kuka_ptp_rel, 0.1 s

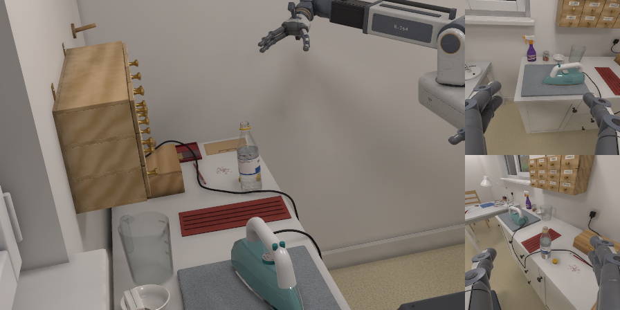R joints 51 98 108 72 -104 3, 525 -394 360, 59 74 -34, 79 -62 1, 126, tips 0 -75 146, 12 74 147, -12 74 147. L joints 69 103 7 60 -83 19, 414 540 357, 89 -8 -45, -9 -100 -1, 115, tips 0 67 146, 12 -65 147, -12 -65 147. Torso joints 659. Camera 988 1544 867, -12 -91 -39, -98 18 -11

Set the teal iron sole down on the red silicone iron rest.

L: PTP_REL {A1 -2.84, A2 0.30, A3 -2.5, A4 -2.85, A5 1.81, A6 -1.42}
L: GRIP(98.5)
L: SET_thumb({thumb_x 0.0, thumb_y -2.2, thumb_z 0.1})
L: SET_index({index_x 0.0, index_y 5.3, index_z 0.1})
L: SET_middle({middle_x 0.0, middle_y 5.3, middle_z 0.1})
